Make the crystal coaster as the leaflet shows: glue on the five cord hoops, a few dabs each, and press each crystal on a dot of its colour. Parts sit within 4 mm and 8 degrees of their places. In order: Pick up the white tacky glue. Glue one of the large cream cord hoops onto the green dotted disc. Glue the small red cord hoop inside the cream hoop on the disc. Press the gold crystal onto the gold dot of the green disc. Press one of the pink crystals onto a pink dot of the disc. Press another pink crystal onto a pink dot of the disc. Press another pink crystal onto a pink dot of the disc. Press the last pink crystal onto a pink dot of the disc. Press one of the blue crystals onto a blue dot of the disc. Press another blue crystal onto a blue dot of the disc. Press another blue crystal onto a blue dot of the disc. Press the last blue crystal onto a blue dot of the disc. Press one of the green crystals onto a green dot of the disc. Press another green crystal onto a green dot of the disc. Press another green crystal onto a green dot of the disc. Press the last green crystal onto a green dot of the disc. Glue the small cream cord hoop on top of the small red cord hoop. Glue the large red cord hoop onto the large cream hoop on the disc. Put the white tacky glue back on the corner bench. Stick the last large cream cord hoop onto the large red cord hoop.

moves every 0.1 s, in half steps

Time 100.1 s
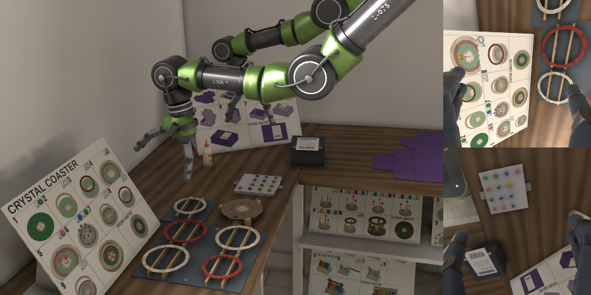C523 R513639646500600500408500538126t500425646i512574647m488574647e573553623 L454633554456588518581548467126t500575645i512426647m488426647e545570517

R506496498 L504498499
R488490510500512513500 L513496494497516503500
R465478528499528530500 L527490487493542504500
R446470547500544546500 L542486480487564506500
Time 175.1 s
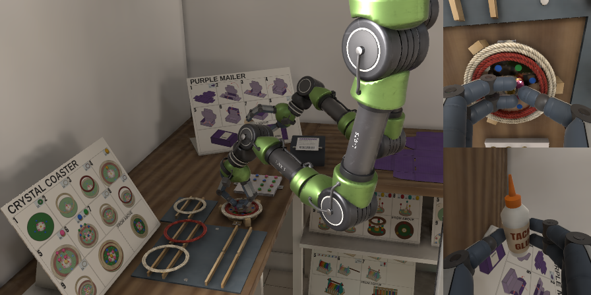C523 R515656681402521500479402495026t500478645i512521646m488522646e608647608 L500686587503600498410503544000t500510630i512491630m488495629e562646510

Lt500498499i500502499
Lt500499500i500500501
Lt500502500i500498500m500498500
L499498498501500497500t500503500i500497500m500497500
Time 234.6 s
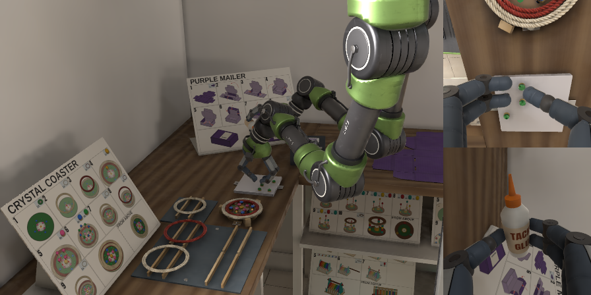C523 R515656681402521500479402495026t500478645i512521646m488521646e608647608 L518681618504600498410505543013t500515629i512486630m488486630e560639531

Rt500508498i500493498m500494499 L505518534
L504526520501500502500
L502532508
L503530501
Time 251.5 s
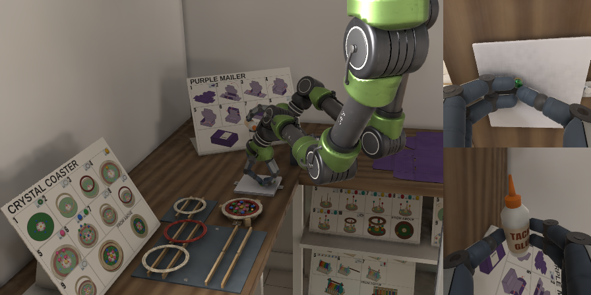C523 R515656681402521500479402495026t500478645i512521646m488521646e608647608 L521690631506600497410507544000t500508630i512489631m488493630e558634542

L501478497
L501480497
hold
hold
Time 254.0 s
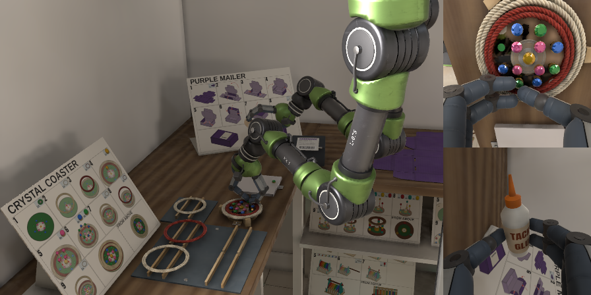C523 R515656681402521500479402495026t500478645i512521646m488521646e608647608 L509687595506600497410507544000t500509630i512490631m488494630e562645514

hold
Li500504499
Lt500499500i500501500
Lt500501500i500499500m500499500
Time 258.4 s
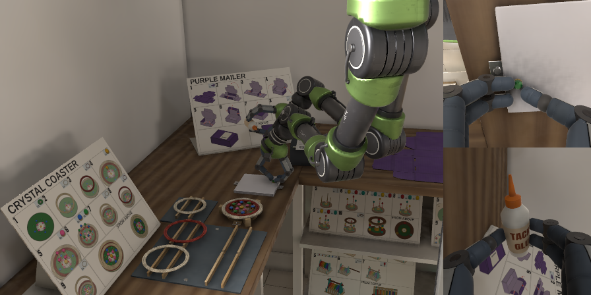C523 R515656681402521500479402495026t500478645i512521646m488521646e608647608 L531690636500600500410500544005t500512630i512489631m488490631e563634543

Lt500495500i500505500m500505500
Lt500495500i500500499m500505500
Lt500497500i500501499m500502500
L501496497t500499498i500503498m500500499
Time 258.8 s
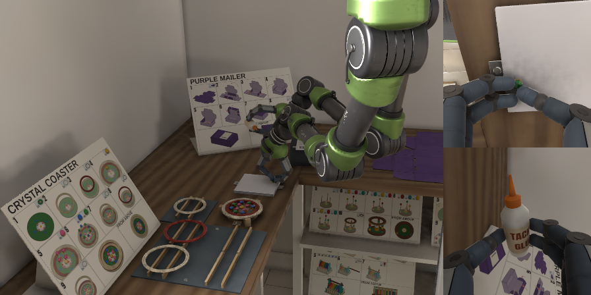C523 R515656681402521500479402495026t500478645i512521646m488521646e608647608 L531690636500600500410500544000t500508630i512489631m488494631e563634543

Rt500509496i500495499 L501492497t500499498i500504498
L501484497t500498498i500505498m500501499
L501478497
L501480497
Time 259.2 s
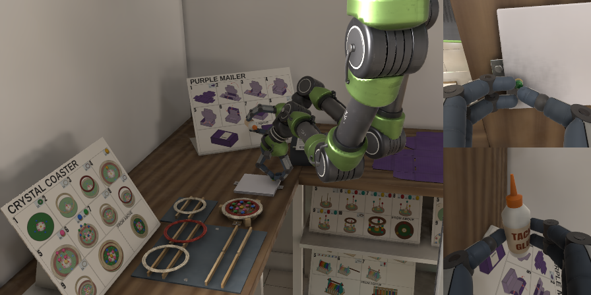C523 R515656681402521500479402495026t500479644i512522646m488522646e608647608 L531688636500600500410500544000t500509629i512490631m488494630e563634543

hold
hold
hold
L491476471
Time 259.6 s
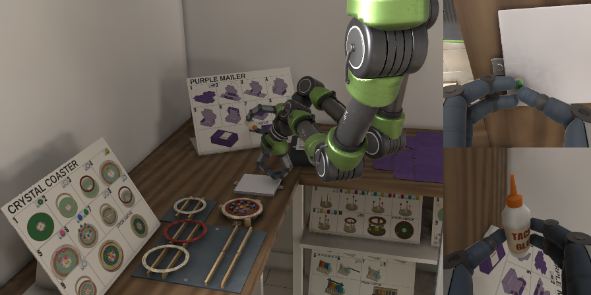C523 R515656681402521500479402495026t500479644i512522646m488522646e608647608 L531687636500600500410500544000t500509629i512490631m488495629e563634543

L480458443
L465460408
Rt500507499i500494499 L456476388
L452492375t500496498i500505498
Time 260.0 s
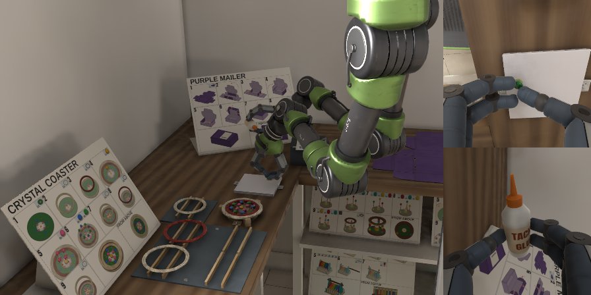C523 R515656681402521500479402495026t500479645i512522647m488522646e608647608 L525681621500600500410500544000t500509629i512490631m488495629e563639533

L451498373
L453500377500498500500
L455500384t500497499
L462500399
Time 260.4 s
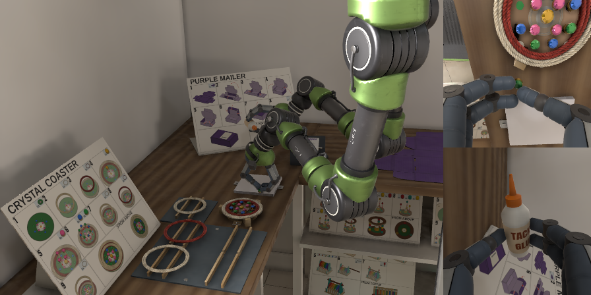C523 R515656681402521500479402495026t500478645i512522647m488522646e608647608 L517682601500600500410500543000t500509629i512489632m488495629e564645517

L467498414
L473498429
L477500440
L482502449
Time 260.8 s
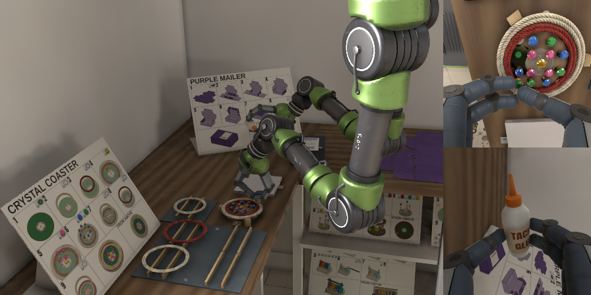C523 R515656681402521500479402495026t500478645i512522647m488522646e608647608 L513681591500600500410500543000t500509630i512490632m488495629e566647508

L484506457
L489512466
L492518475
L495522485
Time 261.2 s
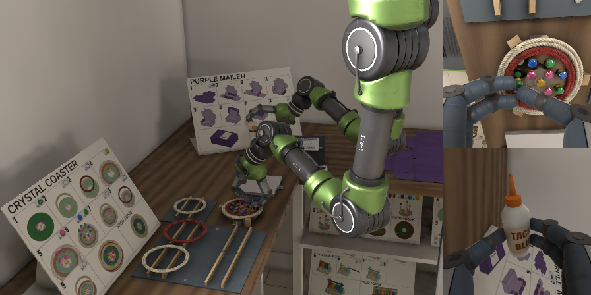C523 R515656681402521500479402495026t500478645i512522647m488522646e608647608 L510684584500600500410500543000t500509630i512490632m488495629e568647504

L498520492
L501514497
hold
hold
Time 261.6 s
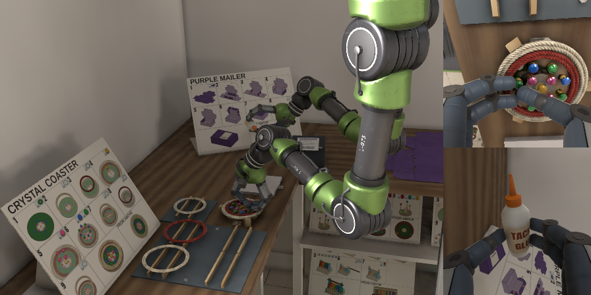C523 R515656681402521500479402495026t500478645i512522647m488522646e608647608 L510686584500600500410500543000t500509630i512490632m488495629e568647503

L501500497
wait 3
L501498497500502500500t500498498i500504498
Lt500499499i500501499
Lt500501500i500499500m500499500
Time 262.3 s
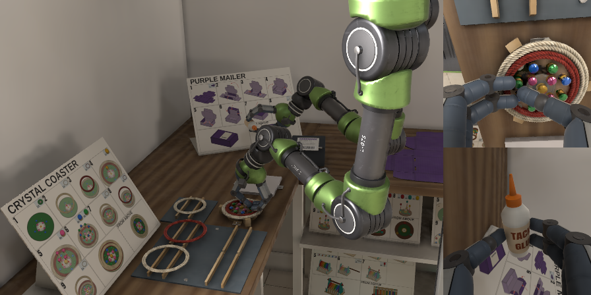C523 R515656681402521500479402495026t500478645i512522647m488522646e608647608 L510686584500600500410500544000t500509629i512490632m488495629e568647503

L499498498499500498500t500502500i500498500m500497500
L499494498494500489500t500504500i500496500m500496500
L499490498492500482500t500506500m500493500
L507490487492500482500i500498499m500494501
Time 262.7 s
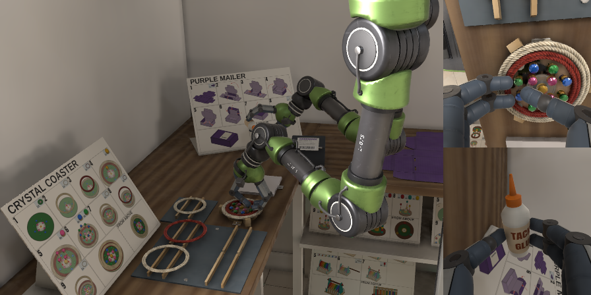C523 R515656681402521500479402495026t500478645i512522647m488522646e608647608 L510685584506600497410507544009t500513630i512486632m488490629e567647505

L512494479
L514500477
L510504486
L506510492
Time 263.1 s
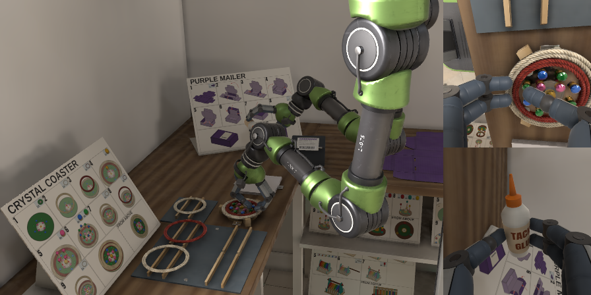C523 R515656681402521500479402495026t500478645i512522647m488522646e608647608 L512686581510599496411511543012t500515630i512486631m488487630e567647504

L501512497
hold
L501508497
hold
hold
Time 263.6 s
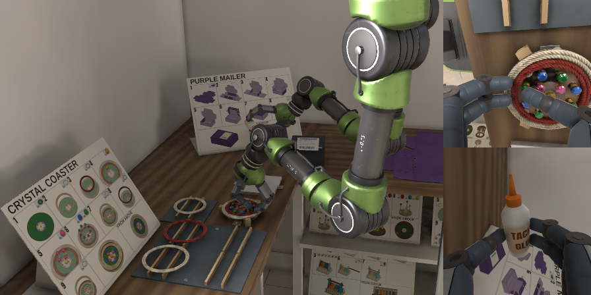C523 R515656681402521500479402495026t500478645i512522647m488522646e608647608 L512686581509599496410510543010t500514628i512486631m488487630e567647504

R488506449516492499500i500493498 L503488497t500502503
R476514398533482498500 L500470494
R469518357547476496500 L482446476501490502500
R469512344555472493500 L460430452501480504500t500500499
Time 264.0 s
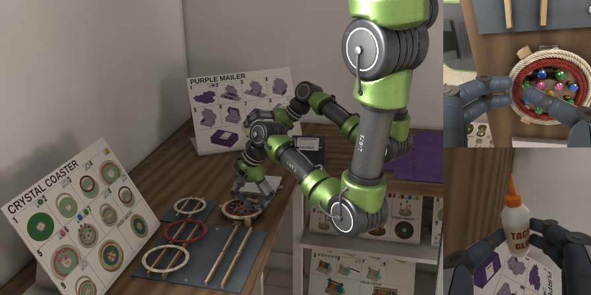C523 R512658669403523495479404480026t500478645i512521647m488522646e613648600 L511683580509599496410510543012t500516631i512486631m488487630e567647504

R473506341558472492500 L437434428502468506500
R477504340562470491500 L424446411500462506500
R477506342567468493500 L417458403500458506500
R475510342570464495500 L417462403501458508500m500499500
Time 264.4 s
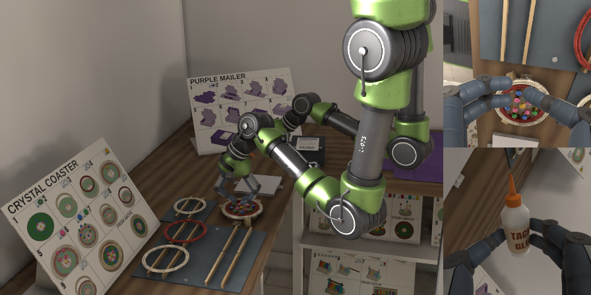C523 R508659645405530490479416449026t500478645i512521647m488522646e625647589 L501674569507600498404508527012t500515629i512486631m488487630e565647503

R476518344571458499500 L424466411501462508500
R475524347568452502500 L431470421500466506500
R479530354562450503500 L441474433500472506500
R482532365556452505500 L450478442499476504500
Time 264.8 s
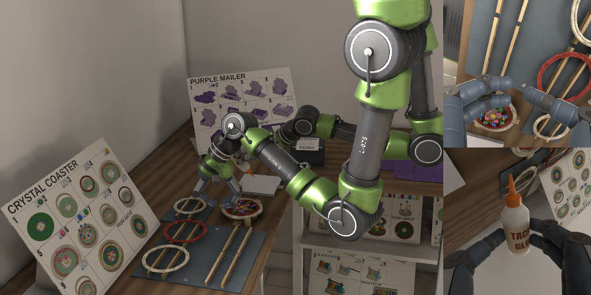C523 R504663619409537481495444417026t500478645i512521647m488522646e636645591 L488668555504600500400504505012t500515629i512486631m488486630e563647503

R490532382546456506500 L460482452499480504500
R495528399538462507500 L469486462499484504500
R501526418529468506500 L481490474499488503500
R503520436523474505500 L492494488
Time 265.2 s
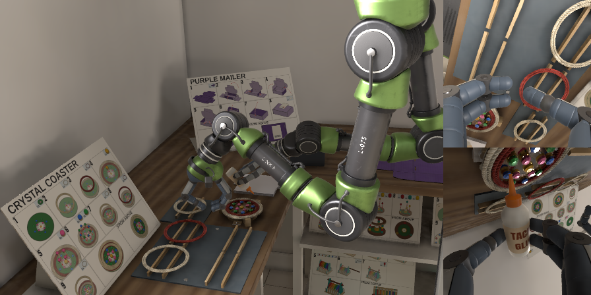C523 R502669598415541468520470407026t500478645i512521647m488522646e639645595 L481665546502600500400502493012t500515629i512486631m488486630e561647503

R502512460
hold
R502500493
R501500497500498500500
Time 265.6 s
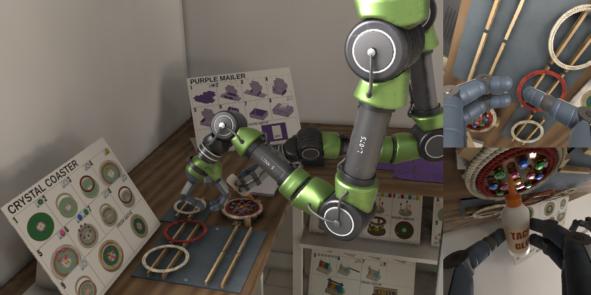C523 R502671593416542465527476407026t500478645i512521647m488522646e640645597 L480665546502600500400502492012t500515629i512486631m488486630e561647503

hold
hold
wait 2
R502498499
L503500501
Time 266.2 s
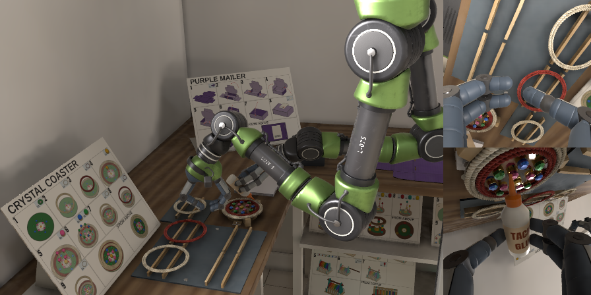C523 R502671593417542464528476407026t500478645i512521647m488522646e639645597 L481665546502600500400502492012t500515629i512486631m488486630e561647503

hold
hold
hold
R502502499 Lt500504500i500495499m500495500
R500508500 Lt500513500i500487499m500487500
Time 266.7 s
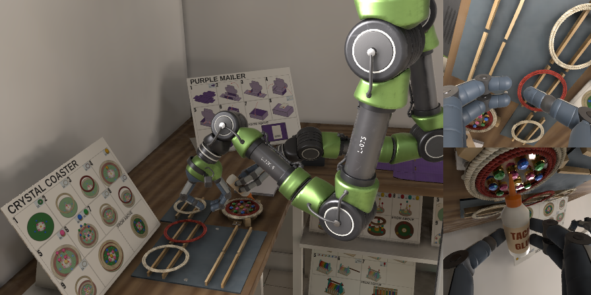C523 R502671593417542464528476407026t500478645i512521647m488522646e640645597 L481665546502600500400502492014t500516629i512485631m488485630e561647503

R500512500 Lt500520505i500479505m500479505
R500514500 Lt500525515i500474516m500475516
R502510499 Lt500525515i500472515m500473515
R502506499 Lt500527510i500474509m500474509
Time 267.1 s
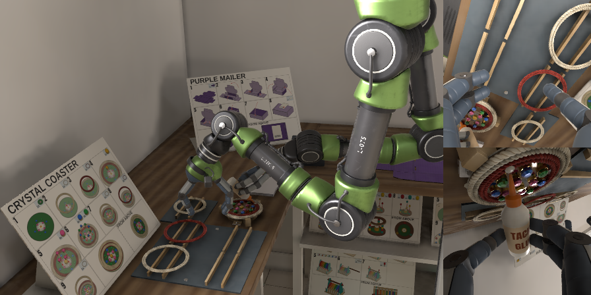C523 R502673593417542464528476407026t500478645i512521647m488522646e639645597 L481665546502600500400502492076t500547644i512453645m488453645e561647503

Li500479503m500479503
R501498497 Lt500515501
R503490491 Lm500493500
R505484477 Lt500504500
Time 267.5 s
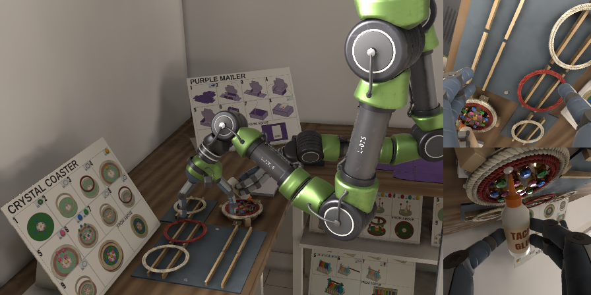C523 R502673593417542464528476407026t500478645i512521647m488522646e639645597 L481665546502600500400502492110t500564646i512436647m488437647e561647503

R508484441
R511490408
R511502421
R506512458
